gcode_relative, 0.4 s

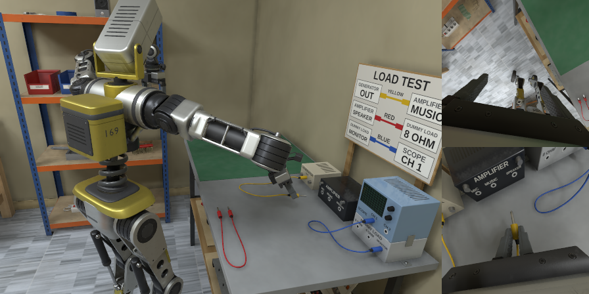R 393 -479 74, 30 -45 -84, -83 -56 0, 14. L 393 247 322, 0 0 -100, 0 -100 0, 110. Base. Camera -534 -800 630, 76 54 -37, 59 -81 3

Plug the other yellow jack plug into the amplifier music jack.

T1 G91 G1 X52.4 Y-29.5 Z-22.9 A0.0 B0.2 C12.5 S0.0
